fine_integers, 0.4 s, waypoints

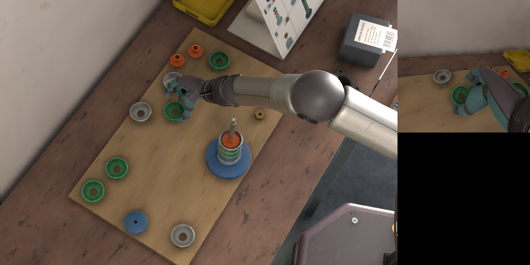R 711 -206 52, 39 32 -87, 64 -77 0, 48, tips 15 4 125, 15 90 126, 6 44 74, -10 40 66, -21 39 60. Camera 515 514 1500, 7 -41 -91, -98 -20 1
71086,-20556,5206,-27098,-9717,-7257,4835,1537,355,12457,1498,9027,12569,623,4354,7427,-987,4014,6594,-2148,3873,6003

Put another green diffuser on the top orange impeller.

71065,-20583,2694,-27095,-9721,-7250,4021,1539,891,12455,1500,8506,12568,599,4398,7373,-992,4082,6530,-2125,3866,6008
